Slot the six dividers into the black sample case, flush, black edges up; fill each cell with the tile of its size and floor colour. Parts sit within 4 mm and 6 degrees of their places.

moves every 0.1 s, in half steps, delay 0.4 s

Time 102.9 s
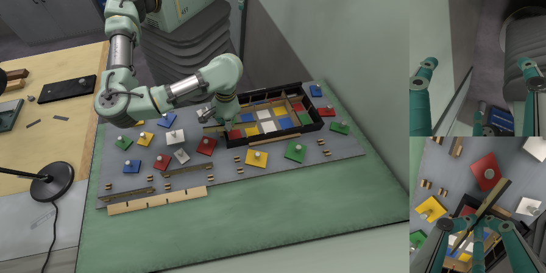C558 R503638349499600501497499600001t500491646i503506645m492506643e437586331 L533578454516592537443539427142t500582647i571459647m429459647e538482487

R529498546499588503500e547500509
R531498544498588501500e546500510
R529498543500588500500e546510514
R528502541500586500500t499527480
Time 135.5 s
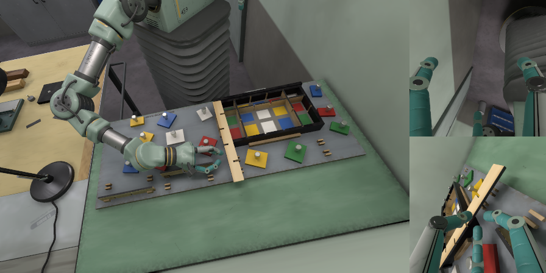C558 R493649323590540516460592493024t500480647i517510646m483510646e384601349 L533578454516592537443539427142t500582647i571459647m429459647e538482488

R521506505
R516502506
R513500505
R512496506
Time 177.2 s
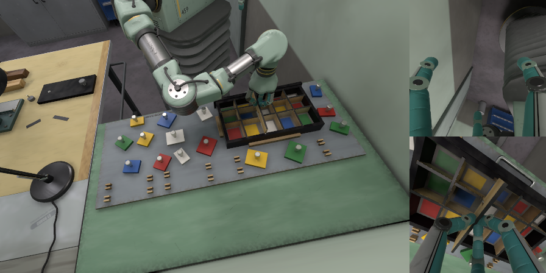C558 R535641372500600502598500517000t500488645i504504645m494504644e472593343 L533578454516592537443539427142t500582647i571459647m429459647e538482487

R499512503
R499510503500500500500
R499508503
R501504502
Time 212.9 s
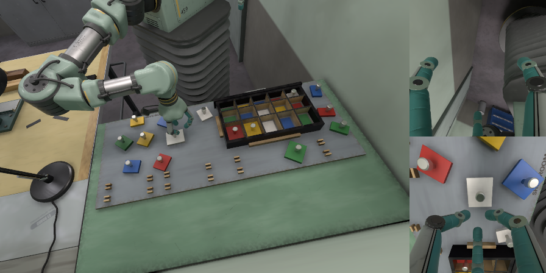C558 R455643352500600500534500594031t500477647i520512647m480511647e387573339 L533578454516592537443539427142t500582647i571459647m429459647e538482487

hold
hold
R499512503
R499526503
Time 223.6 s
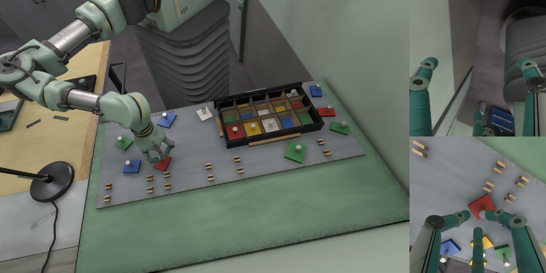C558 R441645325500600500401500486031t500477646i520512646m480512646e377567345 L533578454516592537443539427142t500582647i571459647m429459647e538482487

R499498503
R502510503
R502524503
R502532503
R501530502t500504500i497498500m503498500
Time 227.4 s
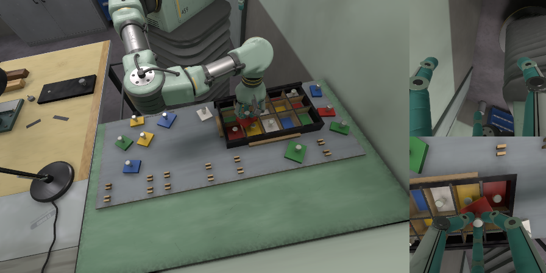C558 R527636359500600500412500547015t500485646i514508646m487508646e465575336 L533578454516592537443539427142t500582647i571459647m429459647e538482487

R625496555499526498500t500512494i485491491m515492492
R622498554499526498500
R616502552499526498500
R594506542499526498500
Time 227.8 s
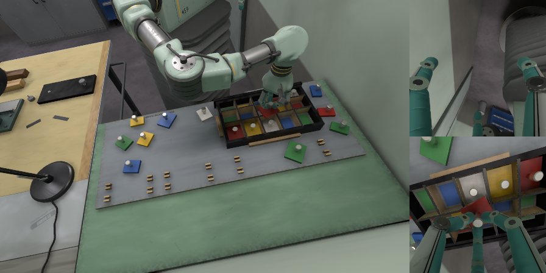C558 R549636368499600500420499560015t500485646i514508646m487508646e486575348 L533578454516592537443539427142t500582647i571459647m429459647e538482487

R569510530499524498500
R539508517
hold
R501500502
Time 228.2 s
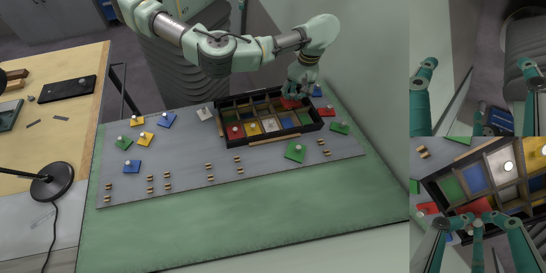C558 R570636377499600500430499571014t500485646i514508646m487508646e503574365 L533578454516592537443539427142t500582647i571459647m429459647e538482487

hold
R496498501499500498500
hold
hold
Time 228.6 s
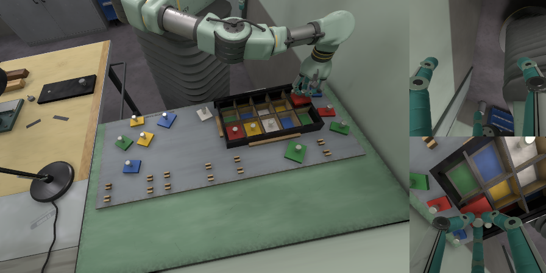C558 R578638380499600500436499577014t500485646i514508646m487508646e508575372 L534578454516592536443539427142t500582647i571459647m429459647e538482487

hold
R497500499
R496504498
R494508499
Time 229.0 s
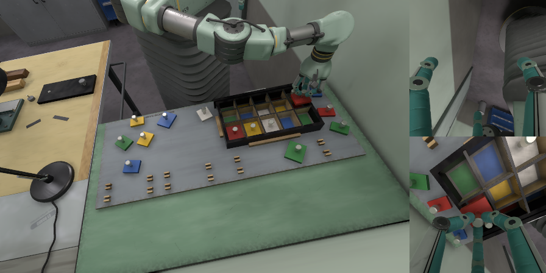C558 R577638380500600500436500577014t500485646i514508646m487508646e507575372 L533578454516592536443539427142t500582647i571459647m429459647e538482487

R494510499
R496510501
R497510499
R497512502
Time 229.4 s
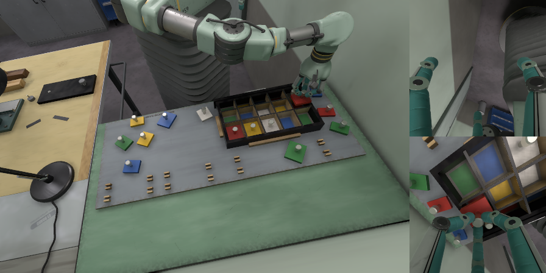C558 R577639380500600500436500577014t500485646i514508646m487508646e507576372 L533578454516592536443539427142t500582647i571459647m429459647e538482487

R496512501
R496512501
R497512499
R497512499
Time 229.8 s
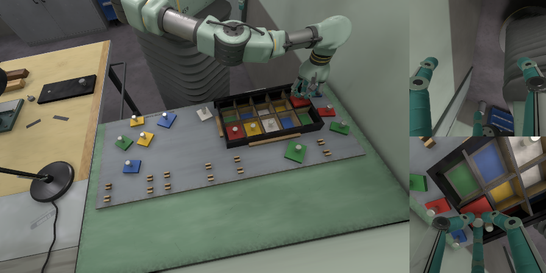C558 R577641379500600500436500577014t500485646i514508646m487508646e507577372 L533578454516592536443539427142t500582647i571459647m429459647e538482487

R497512502
R496510501
R496510501
R497510499
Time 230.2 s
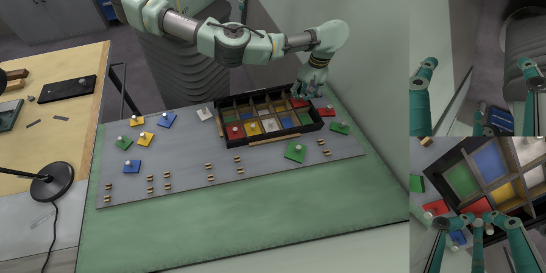C558 R577644379500600500436500577014t500485646i514508646m487508646e507579373 L533578454516592536443539427142t500582647i571459647m429459647e538482487

R498512501
R497512502
R497512502
R496512501
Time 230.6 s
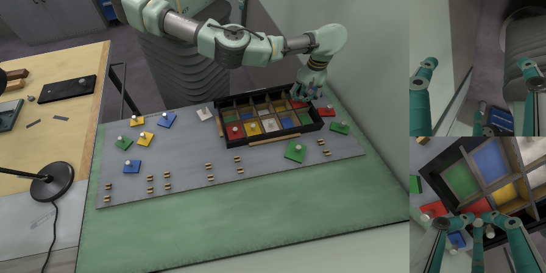C558 R577646379500600500436500577014t500485646i514508646m487508646e507580373 L533578454516592536443539427142t500582647i571459647m429459647e538482487

R496512501
R496508501
hold
hold
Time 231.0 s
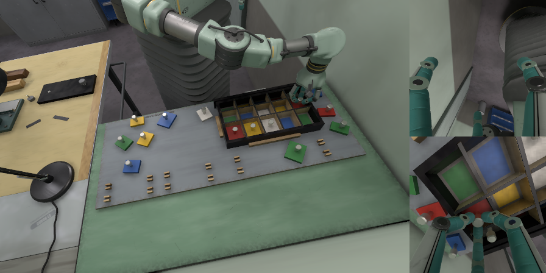C558 R577649379500600500436500577014t500485646i514508646m487508646e507582374 L534578454516592536443539427142t500582647i571459647m429459647e538482487

hold
hold
hold
R494498499
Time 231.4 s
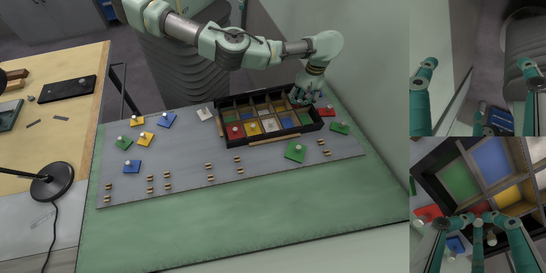C558 R577650379500600500436500577014t500485646i514508646m487508646e507582374 L533578454516592536443539427142t500582647i571459647m429459647e538482487

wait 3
R496500501t500506497i491495496m508495496
Rt500501500i499499500m501500500
Rt500499500i501501500m499501500
Rt500498500i502501500m498501500
Rt500496500i503502500m497502500
hold
Rt500498500i502501500
Rt500499500m499501500
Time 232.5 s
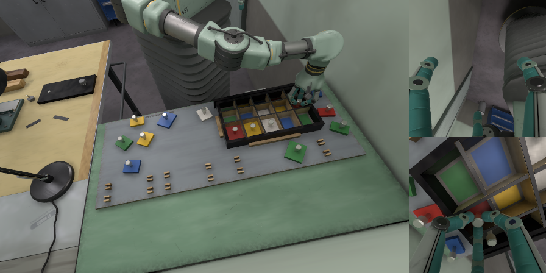C558 R577651379500600500436500577018t500483646i515509646m485509646e507583374 L533578454516592536443539427142t500582647i571459647m429459647e538482487

R493484500500502500500t500499500m499500500
R485460496i501501500m499500500
R462446487t500497500i503502500m497501500
R423450473500502500500t500497500e438488409
R389468462500504500500i502501500
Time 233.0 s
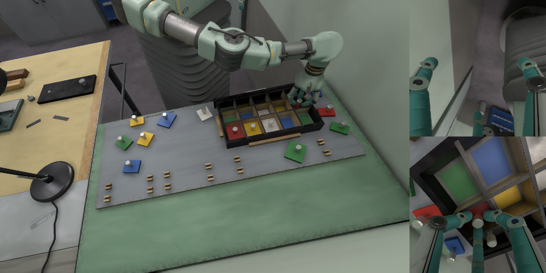C558 R577651379500600500436500577024t500480646i518510646m483511646e507583374 L533578454516592536443539427142t500582647i571459647m429459647e538482487

R369482454
R359492451500504500500
R358496452501506502500
R358498452
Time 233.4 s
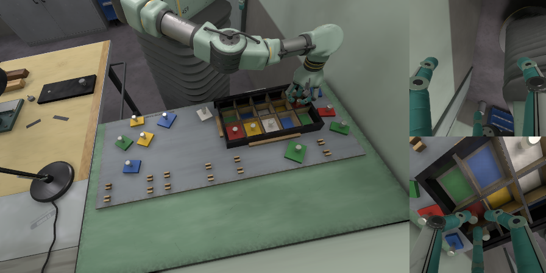C558 R570644377500600499437501578030t500477646i520512646m480511646e498580360 L534578455516592536443539427142t500582647i571459647m429459647e538482488

R361498453501504502500
R361498453501504502500
R361498453501504502500
R362498454501504502500
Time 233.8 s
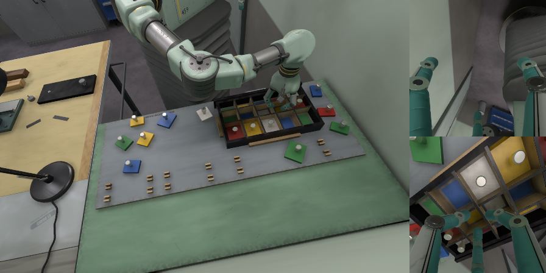C558 R547642369501600499439501580031t500477646i520512646m480512646e478581343 L533578454516592537443539427142t500582647i571459647m429459647e538482488

R362498454501504502500
R362498454501504502500
R362498454501504502500
R362498454500506500500
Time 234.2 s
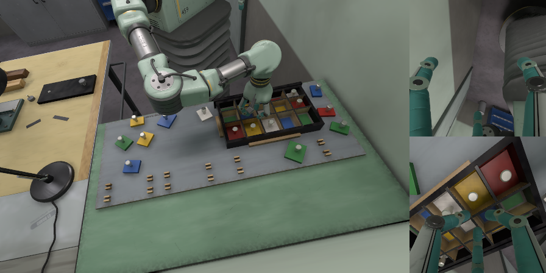C558 R524642360501600499441501581031t500477646i520512646m480512646e456581333 L533578454516592537443539427142t500582647i571459647m429459647e538482488

R362498454
R363496453500504500500
R363496453499504503500
R363496456499504503500
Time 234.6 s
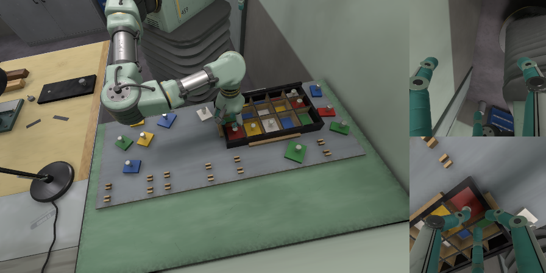C558 R501643352500600500443500582031t500477646i520512646m480512646e431580329 L533578454516592537443539427142t500582647i571459647m429459647e538482488

R363498456499504503500
R365496455500504500500
R363496453500504500500
R363496453500506500500
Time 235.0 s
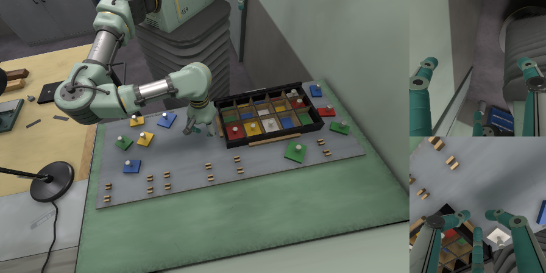C558 R477643344500600500446500584031t500477646i520512646m480512646e406576332 L533578454516592537443539427142t500582647i571459647m429459647e538482488

R362498454
R362496454500504500500
R362496454500504500500
R365496455498504501500
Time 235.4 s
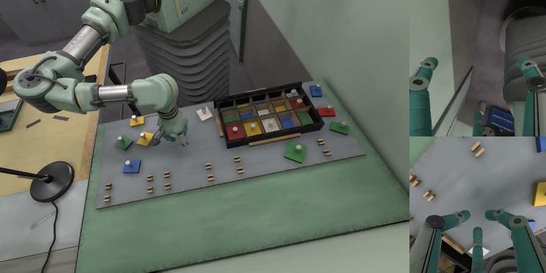C558 R454643336500600500448500585031t500477646i520512646m480512646e383569341 L533578454516592537443539427142t500582647i571459647m429459647e538482488

R367500455498504501500
R381506461498504501500
R406514470500504500500e466484538
R436516481500504500500
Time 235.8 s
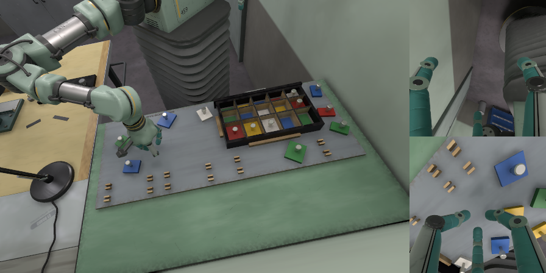C558 R431643329500600500450500587031t500477646i520512646m480512646e367561353 L533578454516592537443539427142t500582647i571459647m429459647e538482488

R467510491
hold
hold
hold
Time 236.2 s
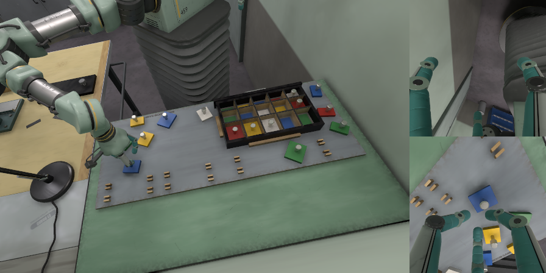C558 R412644322500600500452500588031t500477646i520512646m480512646e360558361 L533578454516592537443539427142t500582647i571459647m429459647e538482488

hold
hold
hold
R502496503
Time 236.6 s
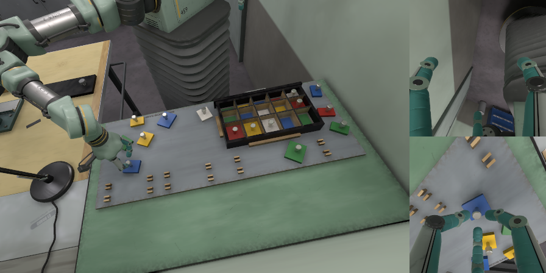C558 R410646321500600500453500588031t500477646i520512646m480512646e359558362 L533578454516592537443539427142t500582647i571459647m429459647e538482488

hold
hold
R502498503
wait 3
R501510502
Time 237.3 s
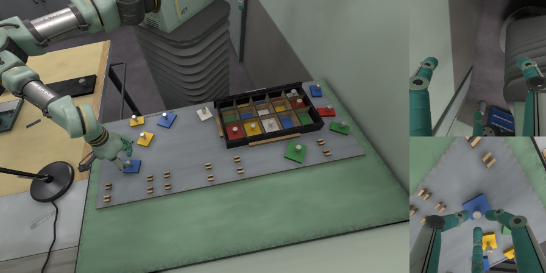C558 R410645321500600500453500588031t500477646i520512646m480512646e359558361 L533578454516592537443539427142t500582647i571459647m429459647e538482488

R502522503
R502532503
R502530503t500504500i497498500m503498500
R501522502i496498500m504498500
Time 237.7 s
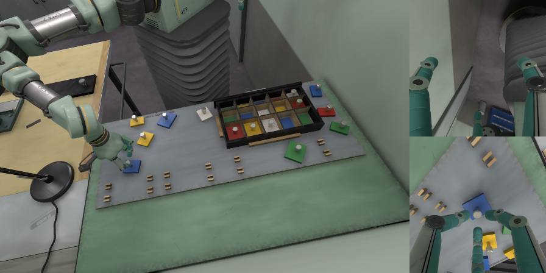C558 R410646321500600500453500588031t500477646i520512646m480512646e360558361 L533578454516592537443539427142t500582647i571459647m429459647e538482488

R499514503t500505500i496498500m504498500
Rt500505500i496498500m504498500
Rt500505500i496497500m504497500
Rt500505500i496497500m504497500
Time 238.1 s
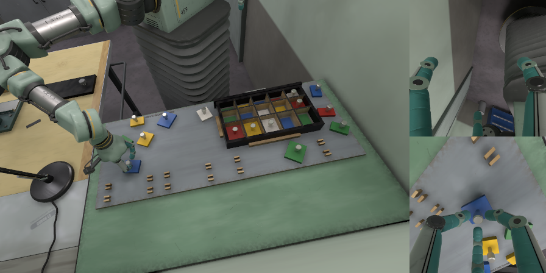C558 R411651321500600500453500588026t500480646i518511647m482510647e361559359 L533578454516592537443539427142t500582647i571459647m429459647e538482488

Rt500499500i500499500m504497500
Rt500503499i496498498m504498498
R499494503t500508496i489494494m510495494
R498474501t500511495i487493493m511494493
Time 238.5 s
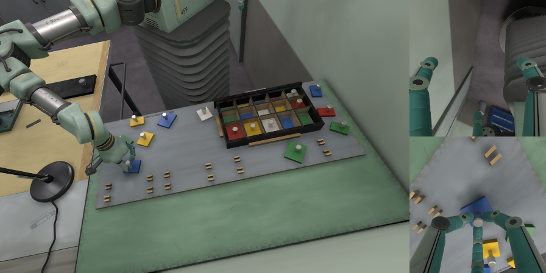C558 R411652321500600500453500588017t500484647i515509647m486508647e361559359 L533578454516592537443539427142t500582647i571459647m429459647e538482488

R502448503
R513420508t500509496
R531406517500498500500
R565422531500496500500
R594450545500494500500
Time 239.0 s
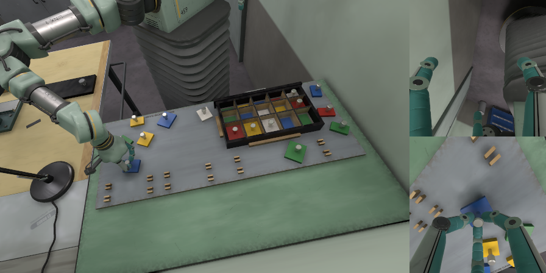C558 R410649321500600500453500588015t500485646i514508646m487507646e361558360 L533578454516592537443539427142t500582647i571459647m429459647e538482488

R618478555500492500500t500510495i487492492m512493493
R626492556500492500500t500509496i489493494m510494495
R627496558500494500500
R628496560500494500500
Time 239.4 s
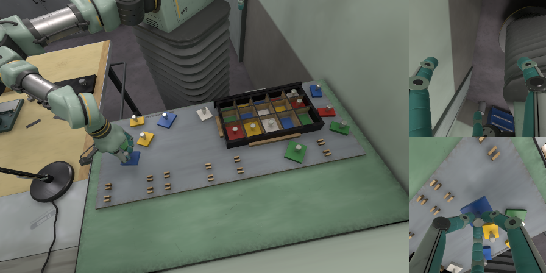C558 R419637325500600500451500587015t500485646i514508646m487507646e361557359 L533578454516592537443539427142t500582647i571459647m429459647e538482488

R627496561500494500500
R628496560500492500500e617548427
R628496560
R628496560500494500500
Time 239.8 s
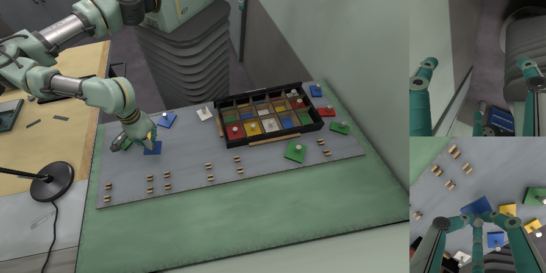C558 R441636334500600500448500585015t500485646i514508646m487507646e373564348 L533578454516592537443539427142t500582647i571459647m429459647e538482487

R626498559500494500500
R626498559500492500500
R627496558
R628496560499492498500
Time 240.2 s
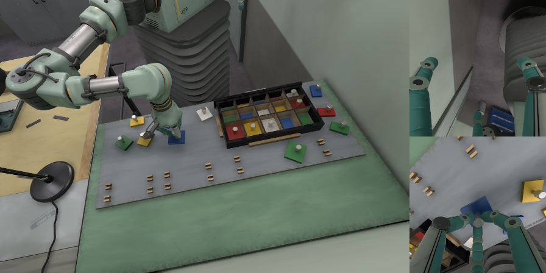C558 R462636343500600500444500583015t500485646i514508646m487507646e393572336 L533578454516592537443539427142t500582647i571459647m429459647e538482487

R627496561
R627496561499492498500
R627498561502494499500
R627498561500492500500
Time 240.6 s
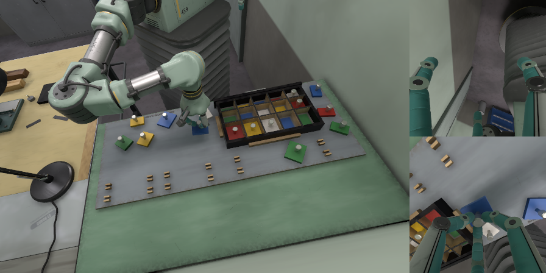C558 R484636352499600500441500581015t500485646i514508646m487507646e418578330 L533578454516592537443539427142t500582647i571459647m429459647e538482487

R625498558
R618500555499494498500
R595506546499494498500
R570510534501494497500
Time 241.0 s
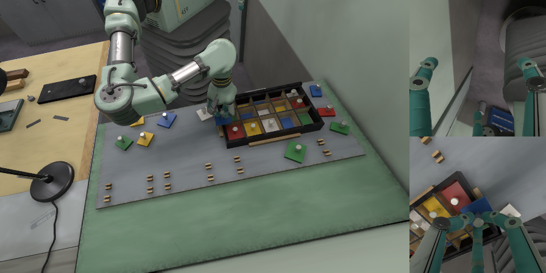C558 R506636362500600500438500578015t500485646i514508646m487507646e443581330 L533578454516592537443539427142t500582647i571459647m429459647e538482487

R539508522
R517504510
R505500504500498500500
hold
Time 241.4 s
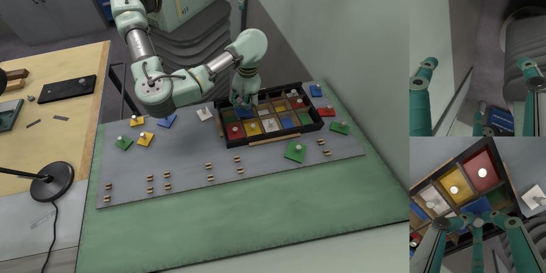C558 R523637370500600500435500576015t500485646i514508646m487507646e462582336 L533578454516592537443539427142t500582647i571459647m429459647e538482487

hold
hold
R498498501
R498504501499500498500
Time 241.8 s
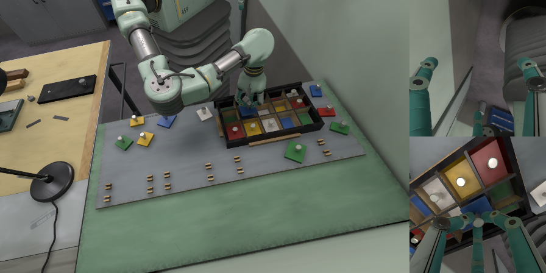C558 R525638371500600500434500575015t500485646i514508646m487507646e464582337 L533578454516592537443539427142t500582647i571459647m429459647e538482487

R498508501
R499512503
R499512503
R499512503
R499512503
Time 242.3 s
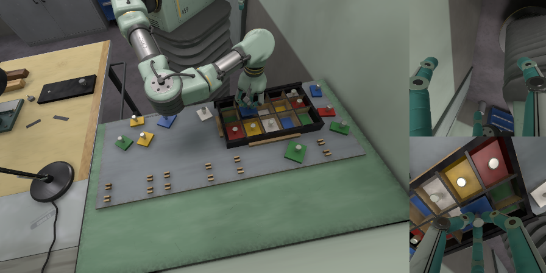C558 R526639370500600500434500575015t500485646i514508646m487507646e464583337 L533578454516592537443539427142t500582647i571459647m429459647e538482487

R498512501
R498512501
R498512501
R498512501
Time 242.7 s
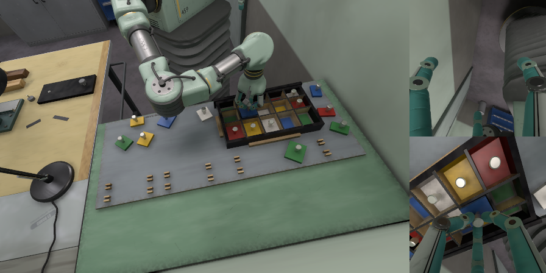C558 R526642370500600500434500575015t500485646i514508646m487507646e464585337 L533578454516592537443539427142t500582647i571459647m429459647e538482487

R498512504
R498512504
R499512503
R498512501
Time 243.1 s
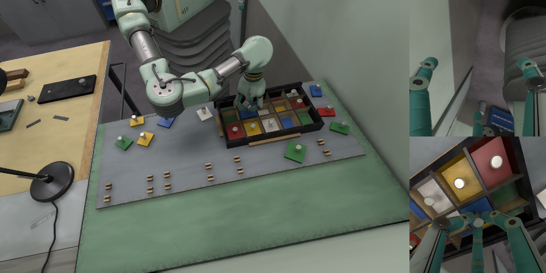C558 R526644370500600500434500575015t500485646i514508646m487507646e464586337 L533578454516592537443539427142t500582647i571459647m429459647e538482487

R498510501
R498510501
R498512501
R499512503
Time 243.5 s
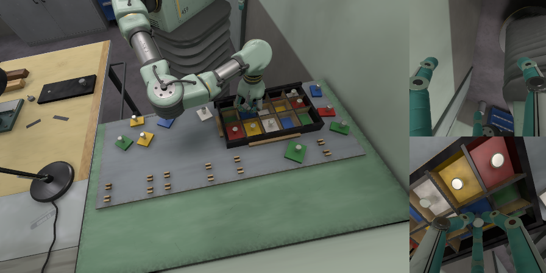C558 R525647371500600500434500575015t500485646i514508646m487507646e463588338 L533578454516592537443539427142t500582647i571459647m429459647e538482487

R499512503
R499510503
hold
hold
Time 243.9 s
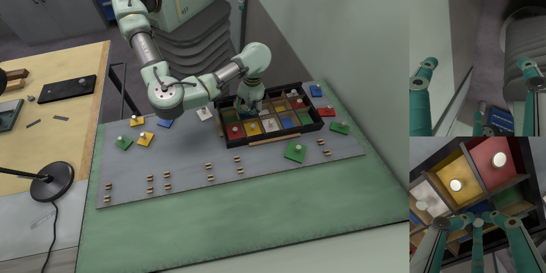C558 R525649370500600500434500575015t500485646i514508646m487507646e463589338 L533578454516592537443539427142t500582647i571459647m429459647e538482487

Rt500510495i489492494m512494493
hold
hold
Rt500505498i494496497m506497497
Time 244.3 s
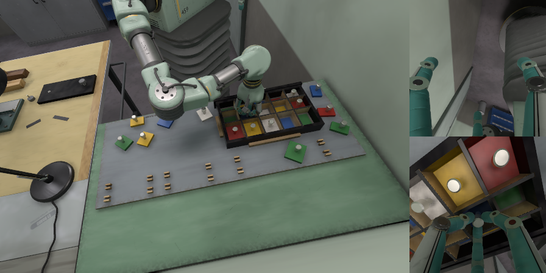C558 R526651371500600500434500575015t500485646i514508646m487507646e463590338 L533578454516592537443539427142t500582647i571459647m429459647e538482487

Rt500499500i499500500m500500501
Rt500498500i501501500m499501500
Rt500497500i502501500m498501500
Rt500497500i503502500m497502500
Rt500497500m497502500
hold
Rt500498500m498501500
R496484501
R489460498
R466448489500498500500t500497500i502501500m498501500
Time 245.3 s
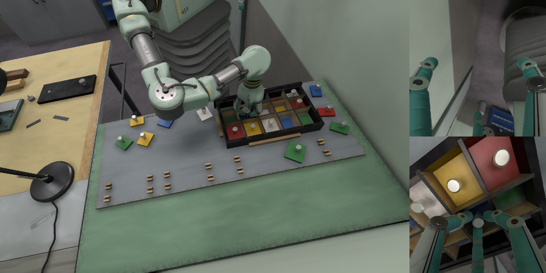C558 R526651370500600500434500575024t500480646i518510647m483510647e463590338 L533578454516592537443539427142t500582647i571459647m429459647e538482487

R429452478500494500500m498501500
R395468468500492500500
R373482461500492500500
R365492459501492502500
